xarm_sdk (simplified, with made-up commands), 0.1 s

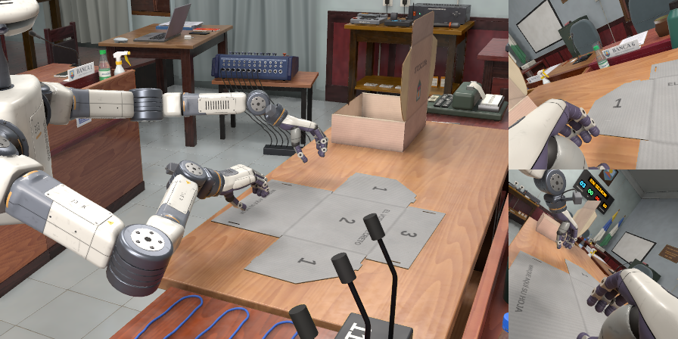R 591 50 91, 45 34 -83, 71 42 56, 36, tips 15 21 124, 21 73 125, 4 72 125, -12 73 122, -27 75 109. L 819 330 91, 27 -23 -94, -96 0 -27, 36, tips 15 -21 124, 21 -73 125, 4 -72 125, -12 -73 122, -27 -75 109. Camera 400 -1350 695, 14 93 -35, 99 -15 -1
right.set_servo_cartesian([591.1, 50.3, 90.6, 146.1, -2.9, 122.7])
right.set_gripper_position(319)
right.move_thumb(14.6, 21.4, 124.1)
right.move_index(21.0, 72.8, 125.1)
right.move_middle(4.1, 72.2, 124.9)
right.move_ring(-12.4, 73.1, 121.7)
right.move_little(-27.5, 75.3, 109.2)
left.set_servo_cartesian([819.0, 329.5, 90.7, -163.8, -12.8, -93.5])
left.set_gripper_position(320)
left.move_thumb(14.8, -21.3, 124.2)
left.move_index(21.0, -72.8, 125.1)
left.move_middle(4.1, -72.1, 124.8)
left.move_ring(-12.4, -73.0, 121.7)
left.move_little(-27.4, -75.1, 109.2)

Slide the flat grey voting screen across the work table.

right.set_servo_cartesian([590.7, 51.5, 59.6, 146.0, -2.9, 122.7])
right.set_gripper_position(321)
right.move_thumb(14.6, 21.3, 124.3)
right.move_index(20.9, 72.9, 124.7)
right.move_middle(4.1, 72.3, 124.9)
right.move_ring(-12.5, 73.3, 121.8)
right.move_little(-27.4, 74.6, 109.5)
left.set_servo_cartesian([822.2, 335.2, 54.1, -163.3, -12.8, -93.6])
left.set_gripper_position(323)
left.move_thumb(14.7, -21.0, 124.3)
left.move_index(20.9, -72.9, 124.7)
left.move_middle(4.1, -72.2, 124.9)
left.move_ring(-12.4, -73.6, 121.7)
left.move_little(-27.4, -75.5, 109.3)
